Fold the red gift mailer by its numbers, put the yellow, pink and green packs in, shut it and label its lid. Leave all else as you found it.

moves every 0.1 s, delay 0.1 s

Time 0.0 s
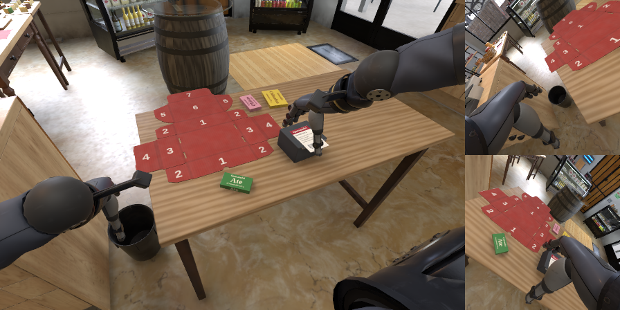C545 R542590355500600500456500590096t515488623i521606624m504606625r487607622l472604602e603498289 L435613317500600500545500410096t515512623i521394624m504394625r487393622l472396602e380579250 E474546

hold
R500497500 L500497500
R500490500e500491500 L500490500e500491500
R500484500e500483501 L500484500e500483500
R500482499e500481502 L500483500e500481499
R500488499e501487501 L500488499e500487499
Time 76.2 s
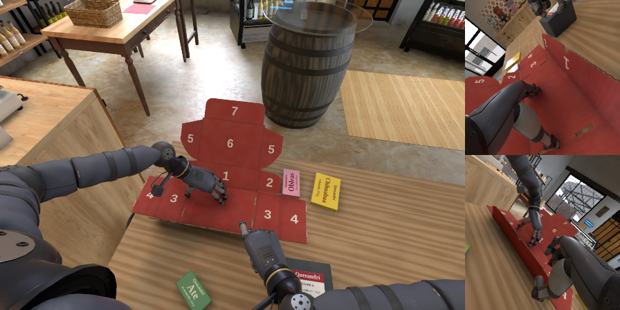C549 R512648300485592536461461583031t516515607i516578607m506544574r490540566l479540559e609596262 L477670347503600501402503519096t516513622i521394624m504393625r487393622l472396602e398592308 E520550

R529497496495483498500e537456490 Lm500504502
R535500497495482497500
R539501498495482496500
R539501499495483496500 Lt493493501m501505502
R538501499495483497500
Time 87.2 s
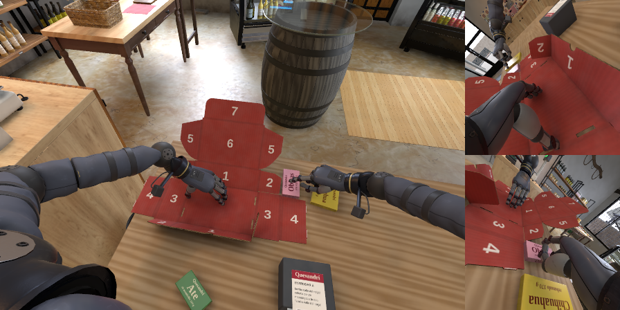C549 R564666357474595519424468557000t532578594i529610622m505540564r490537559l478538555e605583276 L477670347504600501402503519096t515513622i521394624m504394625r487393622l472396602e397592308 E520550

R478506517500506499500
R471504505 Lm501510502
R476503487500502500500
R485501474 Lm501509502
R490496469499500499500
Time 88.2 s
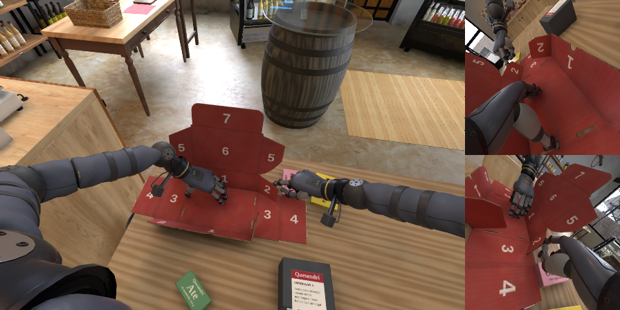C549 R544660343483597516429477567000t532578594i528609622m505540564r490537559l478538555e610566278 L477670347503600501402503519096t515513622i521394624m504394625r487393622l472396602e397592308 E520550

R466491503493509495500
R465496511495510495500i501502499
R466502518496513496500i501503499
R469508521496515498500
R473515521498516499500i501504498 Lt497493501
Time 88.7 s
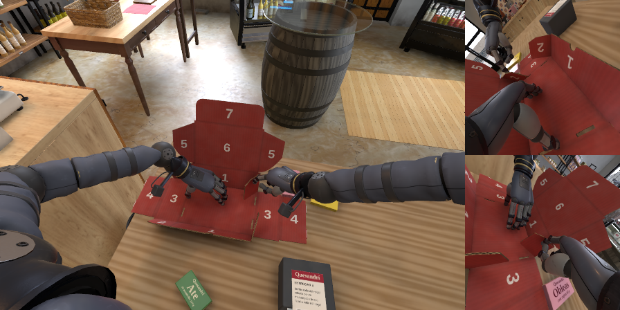C549 R527657346494599509443489582000t532578594i529608622m505540564r490537559l478538555e589556293 L477670347504600501402503519096t515513622i521394624m504394625r487393622l472396602e398592308 E520550

R479519519499516499500
R488513513500510500500
R498504505500502500500i500501500
R510495495500493500500
R520488488501485501500
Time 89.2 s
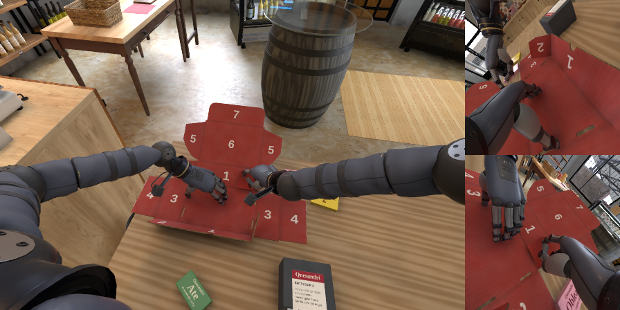C549 R520662351496600508457491590000t532578594i530612620m505540564r490537559l478538555e584559295 L477670347504600501402503519096t516513622i521394624m504393625r487393622l472396602e398592308 E520550

R528487484502482501500
R533490483502482502500i499499501
R537497479502482503500
R538502476502482503500
R534505474502482503500i500499500
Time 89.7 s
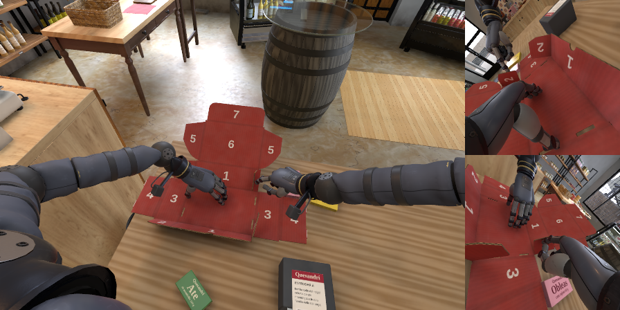C549 R537656340490599511431485571000t532578594i529611621m505540564r490537559l478538555e607558282 L477670347503600501402503519096t516513622i521394624m504393625r487393622l472396602e398592308 E520550

R528506475502482502500 Lm500510502
R521506484500482500500
R516505495498482498500e502498498
R514504501497482497500 Lm500509503
R514504502497482497500
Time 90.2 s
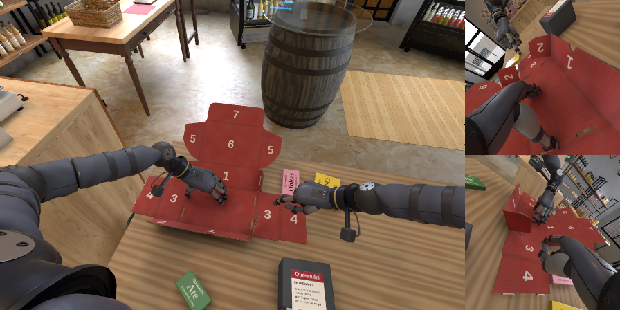C549 R550658330486599508411484543000t532578594i529610621m505540564r490537559l478538555e614560275 L477670347503600501402503519096t515513622i521394624m504394625r487393622l472396602e398592308 E520550

R515504502498482497500
R513504501498483497500
R508503501499490498500
R503502502499497499500
hold
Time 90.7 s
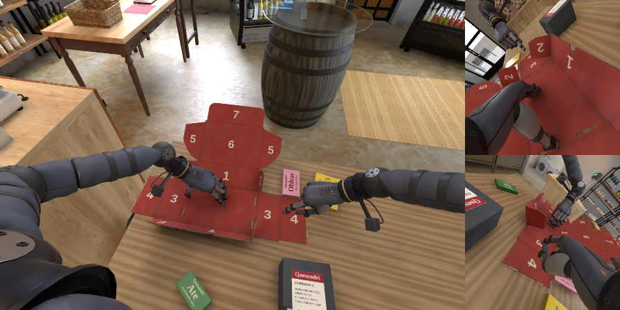C549 R556659329489599503402489519000t532578594i529610621m505540564r490537559l478538555e612560277 L477670347504600501402503519096t515513622i521394624m504394625r487393622l472396602e398592308 E520550

hold
R499502503500500500500
hold
Lm501509502
R500501503
hold
Lm501509503
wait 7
Lt496494501
hold
hold
hold
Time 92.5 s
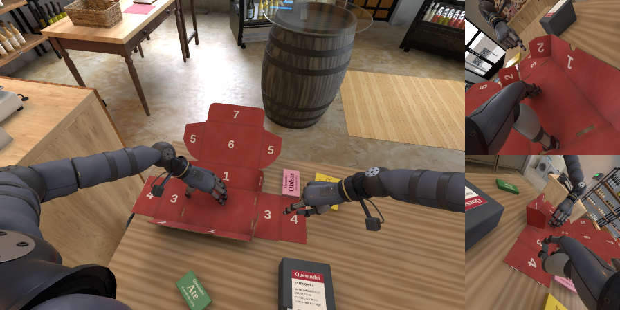C549 R556659329490599503402489519000t532578594i529610621m505540564r490537559l478538555e612560277 L477670347503600501402503519096t515513622i521394624m504394625r487393622l472396602e398592308 E520550

hold
hold
hold
hold
hold
Lm501509502
hold
hold
hold
Lm500508502
hold
hold
hold
hold
hold
hold
hold
Lm501508503
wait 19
Lt497494501m501507502
hold
hold
Rt500497504i498500500
Rt499480520i495499501m500500502
Rt493453530i491497502m501501505r500500501l501500501
Rt488429526i491496502m501501507r500502505l501501503
Rt487437512i492497501m501503508r500501505
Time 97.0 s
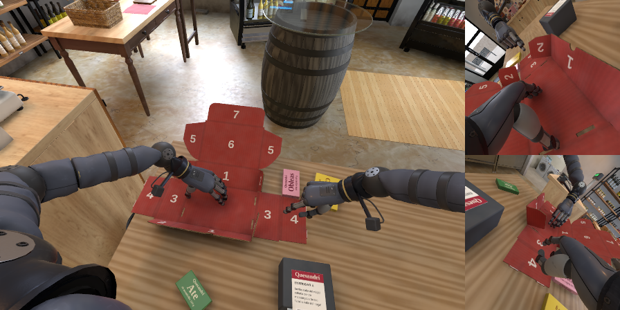C549 R556659329490599503402489519011t529548620i522608623m506541567r490538560l478538555e612560277 L477670347503600501402503519096t515513622i521394624m504394625r487393622l472396602e398592308 E520550

Rt488453499i495498501m500503506l501500502
Rt493476495r500500502l500500501
Rr500501501l500500501 Lm501507503
Rr500501501
Rr500501501l500501501
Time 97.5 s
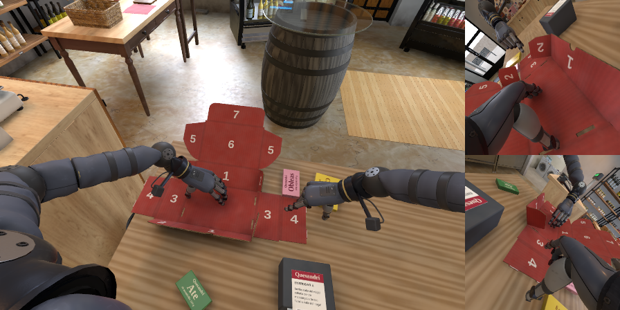C549 R556659329490599503402489519070t515489623i515606624m506544574r490539565l478538559e612560277 L477670347504600501402503519096t515513622i521394624m504394625r487393622l472396602e398592308 E520550

Rt500499500r500501501
R500502503t500512502i500495502r500501501 L497516498t497494501
R500505505t500517500i500489502 L498512498499501502500
R500508506t500516496i500489501 L499508499499501501500
R500508507t500512491i500488497 L500504500500501501500
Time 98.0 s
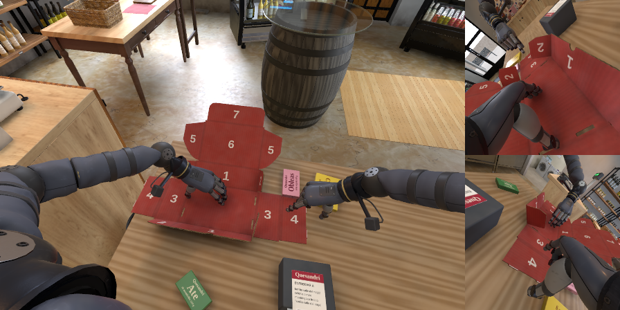C549 R556661330490599502402489519050t515504623i515595626m506544574r490540566l478539560e611561277 L477669346504600501402504519096t515512622i521394624m504394626r487393622l472396602e397591307 E520550

R500507506500499500500t501512484i500490491 L500501499500500501500m500507501
R500507503t500506491i501487483 L499499497500498501500
R499508501t500505492i500492487 L499496495499497501500
R498508500t499504498i500496500m500500499r500500499 L498495494499496501500t502502501m500502500
R498508500t500501498i499503502m500499500r499500500 L498495493499496502500t502503501m500496499
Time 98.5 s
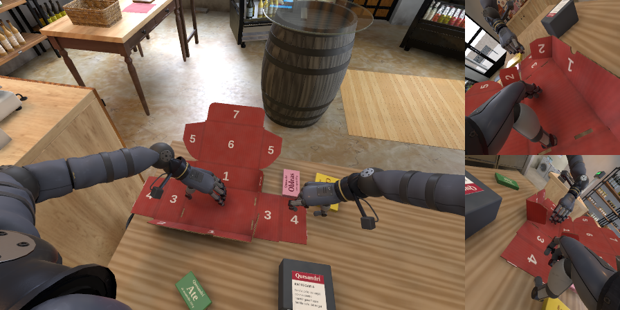C549 R555665331489599502402489518031t516516608i516579611m506544574r490540566l478539559e609565278 L477668344503600501401503515096t513508623i521394624m504400627r487393622l472396602e395590306 E520550

R500507500t500501500i500497498r499500500 L498497489t502504500m500494498
R500506500t500506499i501490493m500500498r500500498l501500498 L498499487
R499506500t500512498i502486493m500500497r501500497 L497501485m500497499
R499506500t500497500i500503499m500500499r501500500l501500500 L497501485
R500506500t500494500i499508500m500500502r500500502 L497501485
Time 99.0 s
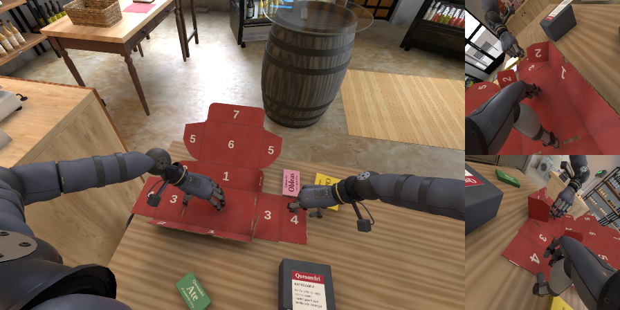C549 R555668331490599502402489518018t516523607i517570607m506543572r490540564l479539558e608568278 L475667337501600500401501513096t515512623i521394624m504394625r487393622l472396602e391588303 E520550

R500505500t500492500l500500502 L497501485
R499505500 L497501485
R499506500 L498500486
R499507500 L498501487
R500507500 L498501489
